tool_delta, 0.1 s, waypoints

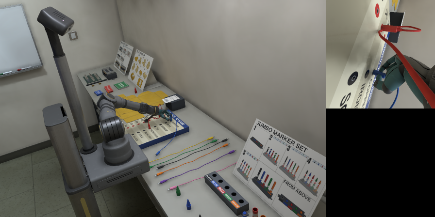R -76 927 1668, 71 64 -29, 38 0 93, 2, tips 14 29 90, 15 49 92, 5 38 53. Base. Camera 981, -6 45 89, 99 14 0

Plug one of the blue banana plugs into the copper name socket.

R504498503523500519498t504516491i504483488m500500500
